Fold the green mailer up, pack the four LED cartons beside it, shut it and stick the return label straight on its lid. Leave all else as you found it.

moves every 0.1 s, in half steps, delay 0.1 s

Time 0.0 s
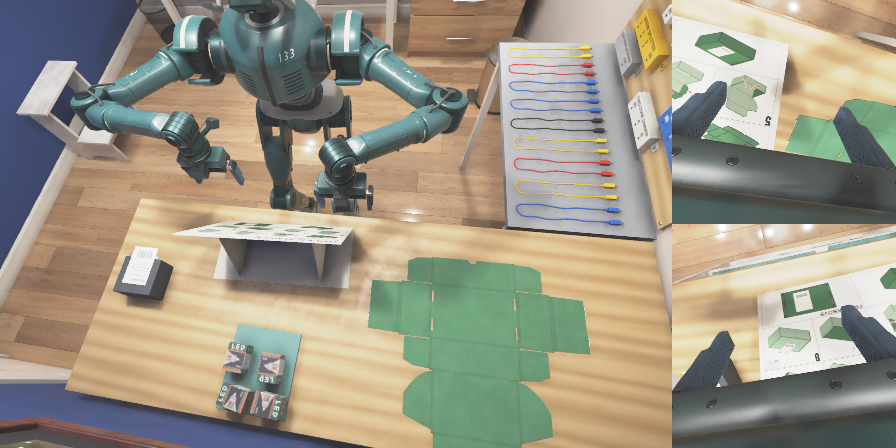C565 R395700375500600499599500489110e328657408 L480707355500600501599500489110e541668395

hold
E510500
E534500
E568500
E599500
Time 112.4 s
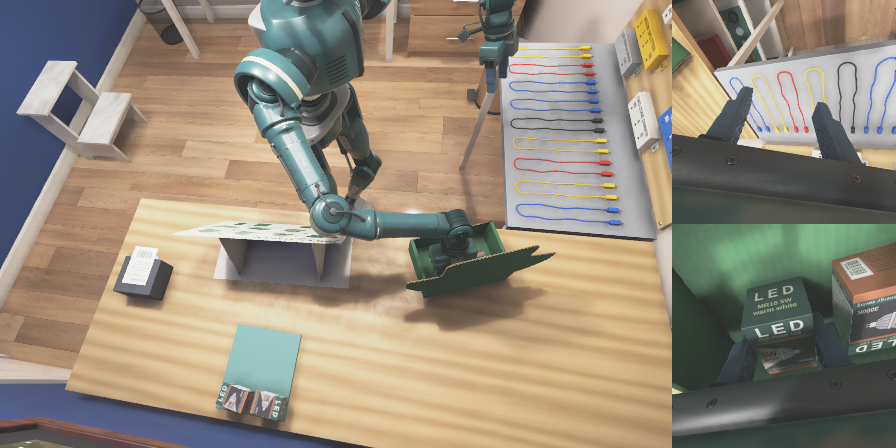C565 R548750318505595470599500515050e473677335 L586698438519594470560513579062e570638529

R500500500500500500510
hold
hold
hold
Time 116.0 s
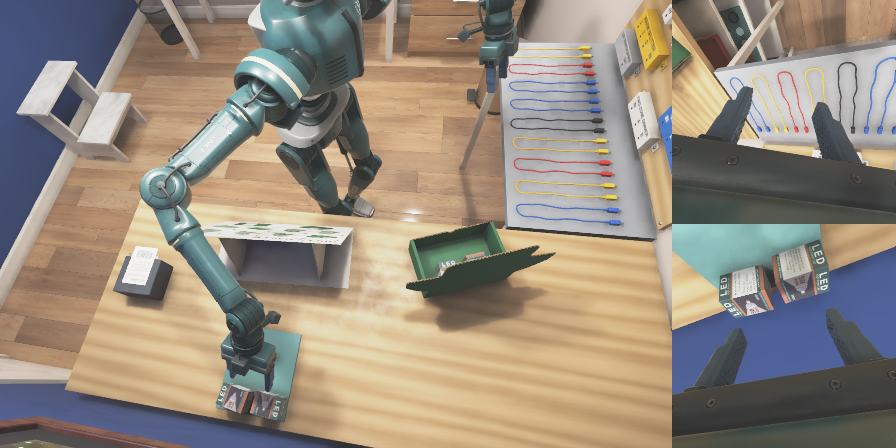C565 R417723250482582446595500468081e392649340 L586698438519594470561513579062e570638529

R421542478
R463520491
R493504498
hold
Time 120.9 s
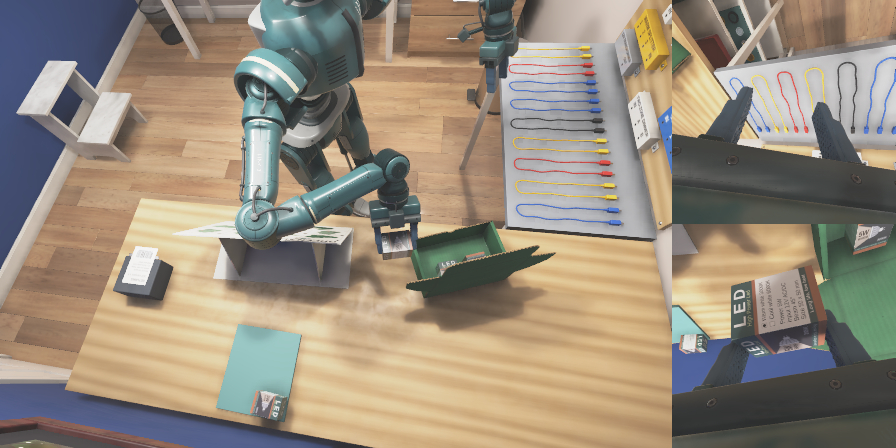C565 R513708325505581442600500509070e442660324 L586698438519594470560513579062e570638529

R608534521501494499500
R610534519500492500500
R610534519499492499500
R610534519500494497500
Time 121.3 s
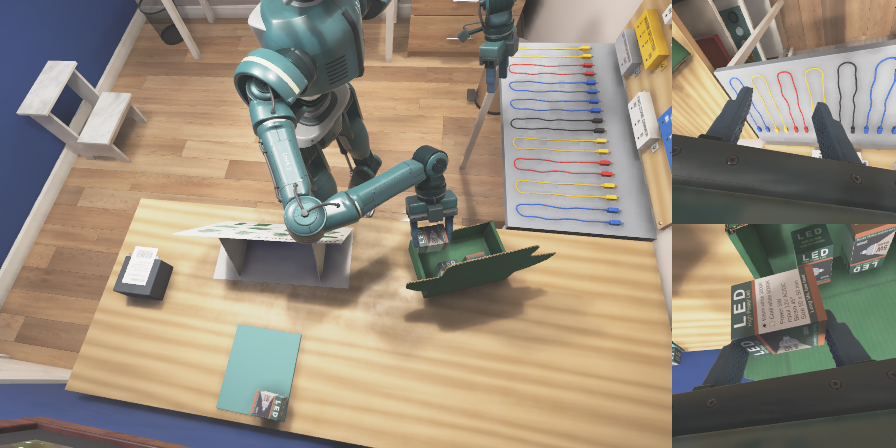C565 R536715330507582443599501513070e465665328 L586698438519594470560513579062e570637529

R609534518501494499500
R601536516501494499500
R586542515
R551560507499498499500
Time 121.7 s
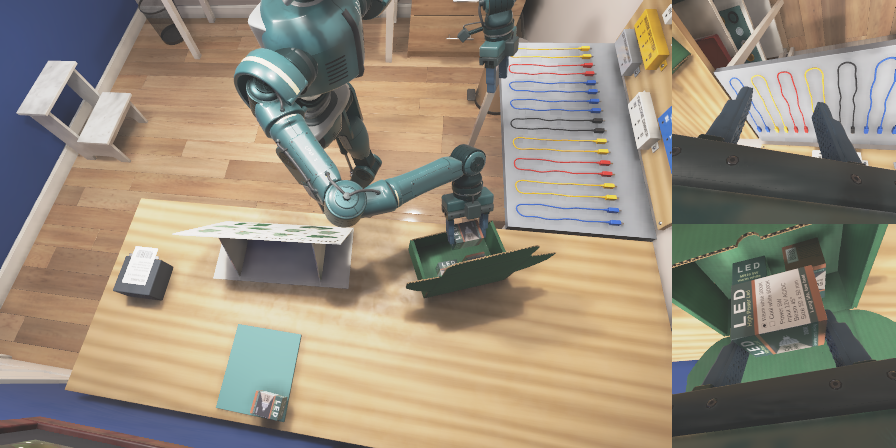C565 R559723335509582444599500516070e484669339 L586698438519594470560513579062e570637529

R517574500
R502578496
R499572493
R502562493
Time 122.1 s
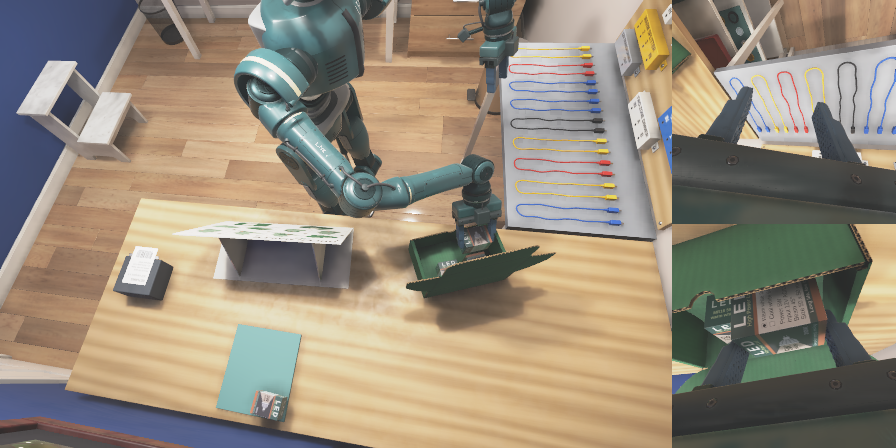C565 R565737336510582443599500517070e490675346 L586698438519594470561513579062e570637529

R502550490
R499530493
hold
hold
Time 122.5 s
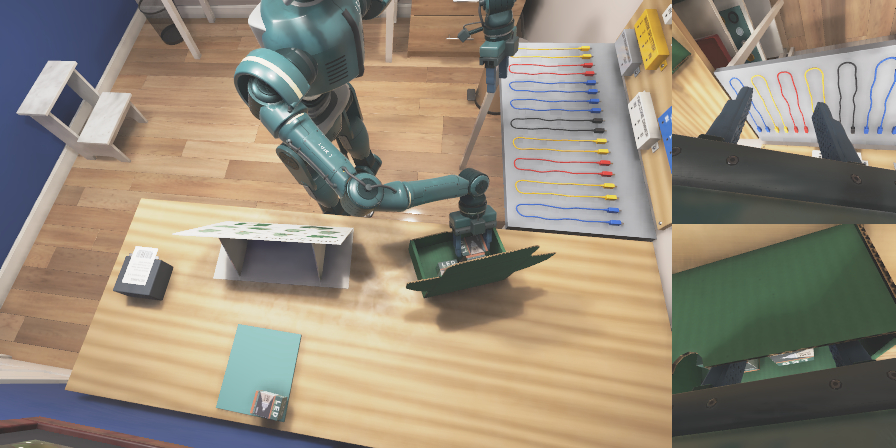C565 R566748334510582443598500517070e490680349 L586698438519594470560513579062e570638529

hold
R500500500500500500510
hold
hold
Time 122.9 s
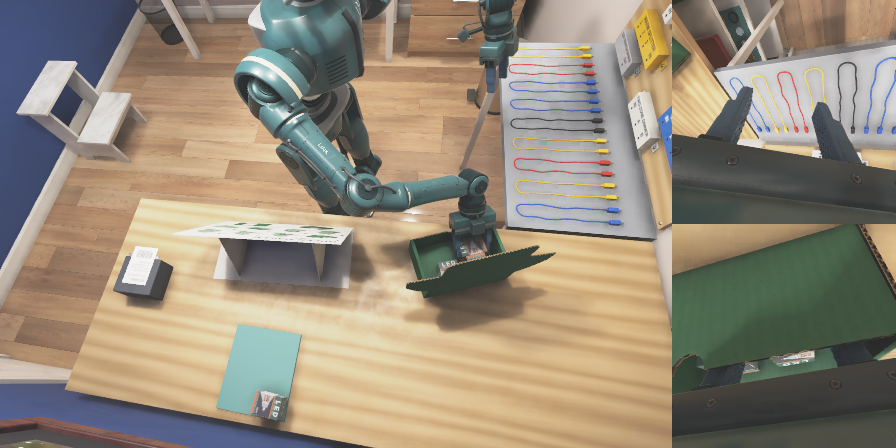C565 R566748334510582443598500518076e490680348 L586698438519594470560513579062e570638529

hold
R501494501
R500458506
R497420508500500500508
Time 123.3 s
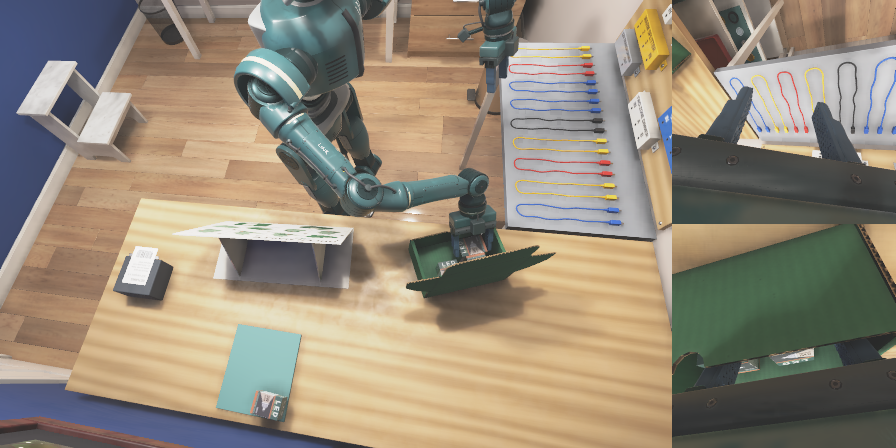C565 R566747334510582443598500518080e490680348 L586698438519594470560513579062e570638529

R494400500
R485404490
R447424482500504500500
R404446481500506500500e419484442
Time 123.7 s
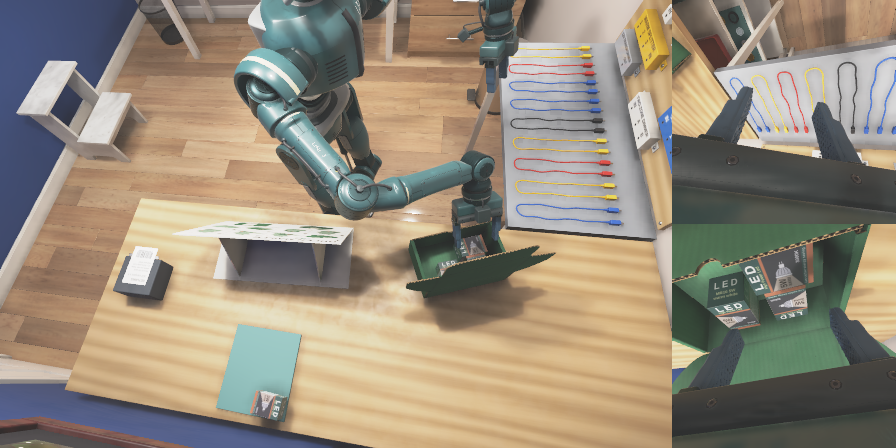C565 R563727334511582443598499517088e488671342 L586698438519594470560513579062e570638529

R382458480501506501500e402490441
R380460482501506501500e401480448
R380460482499506501500e402478458
R380460482499506501500
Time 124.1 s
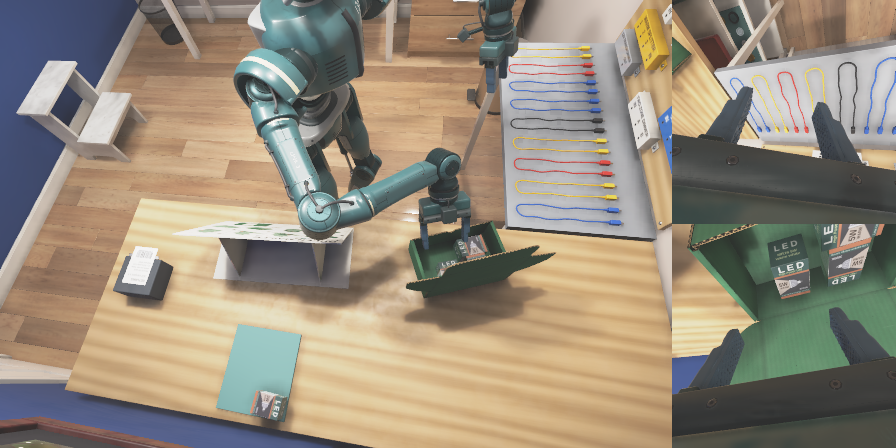C565 R539717330509582443599499513088e468666330 L586698438519594470561513579062e570638529

R380460482501508501500
R382460478501508501500
R398464457500508503500
R417466430500510503500
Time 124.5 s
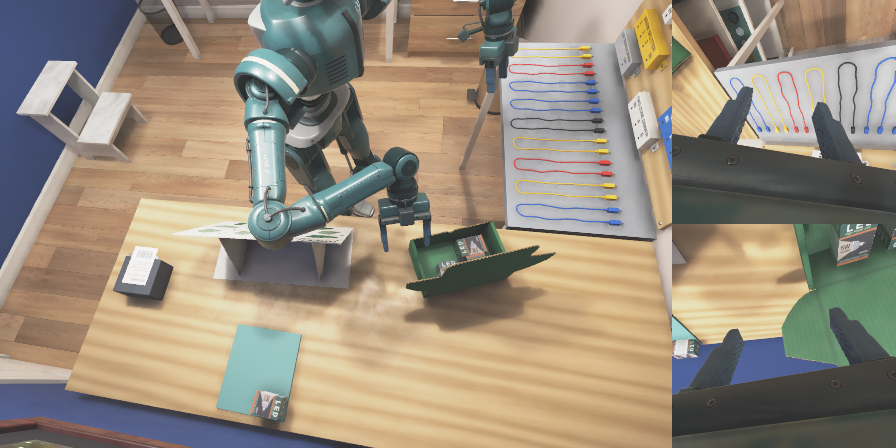C565 R514708325506582443600499509088e445661324 L586698438519594470561513579062e570638529

R431468408501512501500
R440470397500512500500
R440478394500512500500
R439488393500512500500
